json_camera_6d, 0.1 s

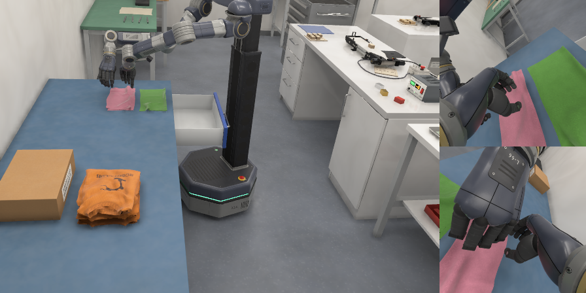R -566 -332 2083, -7 87 49, 4 49 -87, 32, tips 14 23 124, 21 70 126, 4 71 125, -12 71 122, -28 73 110. L -466 -333 2100, -8 83 55, 28 55 -79, 34, tips 15 -22 125, 21 -71 125, 4 -71 125, -13 -72 122, -28 -74 109. Base. Camera 1727, 7 -85 -52
{"right": {"position": [-0.566, -0.332, 2.083], "rotation": [0.997, 0.044, 0.071, 0.040, 0.489, -0.871], "gripper": 0.032, "thumb": [0.014, 0.023, 0.124], "index": [0.021, 0.070, 0.126], "middle": [0.004, 0.071, 0.125], "ring": [-0.012, 0.071, 0.122], "little": [-0.028, 0.073, 0.110]}, "left": {"position": [-0.466, -0.333, 2.100], "rotation": [0.956, -0.089, 0.281, 0.283, 0.546, -0.789], "gripper": 0.034, "thumb": [0.015, -0.022, 0.125], "index": [0.021, -0.071, 0.125], "middle": [0.004, -0.071, 0.125], "ring": [-0.013, -0.072, 0.122], "little": [-0.028, -0.074, 0.109]}, "base": [0.000, 0.000, 0.000]}

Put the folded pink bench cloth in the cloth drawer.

{"right": {"position": [-0.567, -0.329, 2.085], "rotation": [0.997, 0.044, 0.070, 0.040, 0.489, -0.871], "gripper": 0.033, "thumb": [0.015, 0.022, 0.124], "index": [0.021, 0.071, 0.126], "middle": [0.004, 0.071, 0.125], "ring": [-0.012, 0.072, 0.122], "little": [-0.028, 0.073, 0.110]}, "left": {"position": [-0.466, -0.330, 2.102], "rotation": [0.956, -0.090, 0.281, 0.283, 0.546, -0.789], "gripper": 0.034, "thumb": [0.015, -0.022, 0.124], "index": [0.021, -0.071, 0.125], "middle": [0.004, -0.071, 0.125], "ring": [-0.013, -0.072, 0.122], "little": [-0.028, -0.073, 0.109]}, "base": [0.000, 0.000, 0.000]}
